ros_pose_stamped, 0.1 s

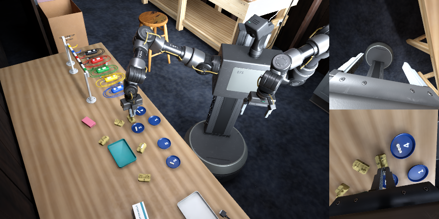R 353 -630 58, 0 0 -100, -59 81 0, 9. L 387 -5 228, 0 0 -100, 0 -100 0, 110. Camera 1206 -396 1046, -68 -4 -73, -13 99 6
right_pose: {position: {x: 0.3529, y: -0.6303, z: 0.0583}, orientation: {x: 0.310, y: -0.951, z: -0.001, w: 0.001}}
right_gripper: {position: 0.0093}
left_pose: {position: {x: 0.3869, y: -0.0055, z: 0.2284}, orientation: {x: -1.000, y: 0.000, z: 0.000, w: 0.000}}
left_gripper: {position: 0.1100}

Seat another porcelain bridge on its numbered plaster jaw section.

right_pose: {position: {x: 0.3511, y: -0.6317, z: 0.0580}, orientation: {x: 0.309, y: -0.951, z: -0.001, w: 0.001}}
right_gripper: {position: 0.0055}
left_pose: {position: {x: 0.3869, y: -0.0055, z: 0.2283}, orientation: {x: -1.000, y: 0.000, z: 0.000, w: 0.000}}
